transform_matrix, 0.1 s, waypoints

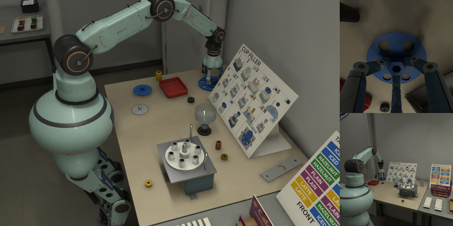R 617 160 823, 0 0 -100, 33 -94 0, 30, tips 0 -23 147, 20 12 147, -20 12 147. Base. Camera 25 -1126 1727, 22 75 -62, 96 -29 -2
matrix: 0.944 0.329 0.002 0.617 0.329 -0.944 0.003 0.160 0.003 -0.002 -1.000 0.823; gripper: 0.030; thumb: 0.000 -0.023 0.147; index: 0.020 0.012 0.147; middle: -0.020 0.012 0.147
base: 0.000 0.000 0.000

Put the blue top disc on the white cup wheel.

matrix: 0.947 0.323 0.003 0.617 0.323 -0.947 0.001 0.159 0.003 0.000 -1.000 0.823; gripper: 0.012; thumb: 0.000 -0.003 0.135; index: -0.005 -0.003 0.130; middle: 0.005 -0.003 0.130
